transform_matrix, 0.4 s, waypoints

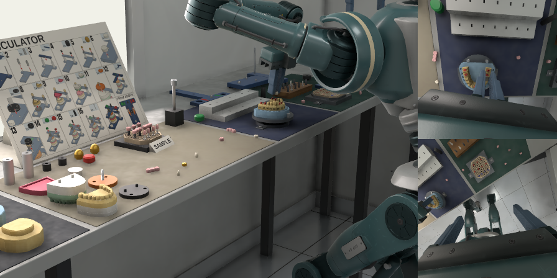R 325 -136 291, 0 0 -100, 0 -100 0, 110. L 362 151 90, 21 1 -98, 14 -99 2, 10. Base. Camera -1057 1313 553, 79 -53 -31, -56 -83 0
right matrix: 1.000 -0.002 0.000 0.325 -0.002 -1.000 0.001 -0.136 0.000 -0.001 -1.000 0.291; gripper: 0.110
left matrix: 0.969 0.139 0.206 0.362 0.140 -0.990 0.006 0.151 0.205 0.023 -0.979 0.090; gripper: 0.010
base: 0.000 0.000 0.000

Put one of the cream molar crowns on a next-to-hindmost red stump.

right matrix: 1.000 -0.002 0.000 0.325 -0.002 -1.000 0.000 -0.136 0.000 0.000 -1.000 0.291
left matrix: 0.969 0.143 0.203 0.366 0.145 -0.989 0.004 0.150 0.202 0.026 -0.979 0.083; gripper: 0.008
